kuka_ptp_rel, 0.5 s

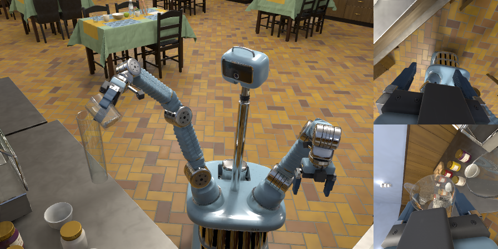R joints 65 -10 21 39 28 74 28, 374 -515 347, 93 -21 -30, -37 -45 -82, 81. L joints -30 13 -7 59 -19 115 16, 425 202 102, 0 0 -100, 0 -100 0, 94. Torso joints 246. Camera 1234 -152 843, -85 -8 -52, -9 100 0

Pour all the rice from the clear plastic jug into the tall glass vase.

R: PTP_REL {A1 -1.97, A2 1.52, A3 -10.12, A4 -0.60, A5 14.21, A6 0.64, A7 7.38}
R: GRIP(71.5)
